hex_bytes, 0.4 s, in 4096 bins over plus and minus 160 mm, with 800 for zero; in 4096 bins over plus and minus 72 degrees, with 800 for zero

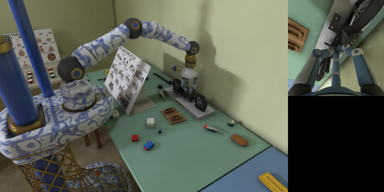R 240 592 973, 0 100 0, 88 0 47, 0, tips 0 -6 146, 10 5 145, -6 5 147. Base. Camera 674, -2 54 84, 100 3 0

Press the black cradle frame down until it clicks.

7FD7FD851800800800FFF8007E081482A8228187CF82981D800800800
